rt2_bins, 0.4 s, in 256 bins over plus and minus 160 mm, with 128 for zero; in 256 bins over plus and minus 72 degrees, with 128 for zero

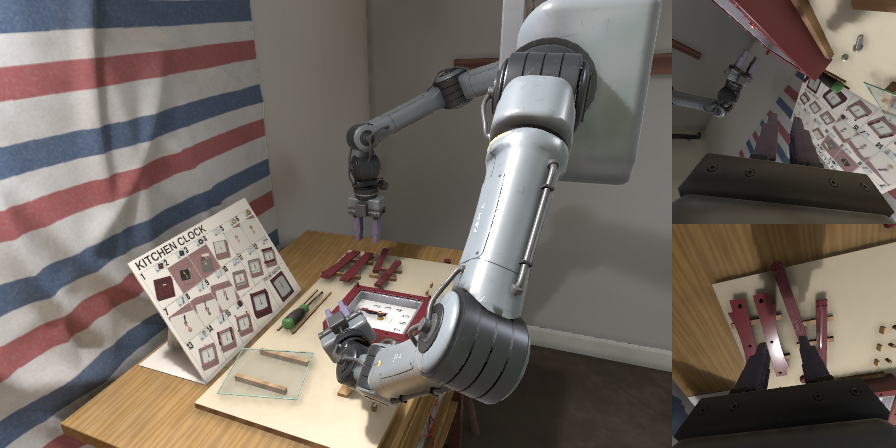R 503 -272 115, 0 1 -100, -100 2 0, 42. L 403 152 135, 59 -80 -6, 71 56 -43, 20. Base. Camera -9 960 697, 41 -83 -37, -90 -42 -6

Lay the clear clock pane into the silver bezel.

0 128 128 128 128 128 128 141 137 152 128 98 164 174 200 128 128 128
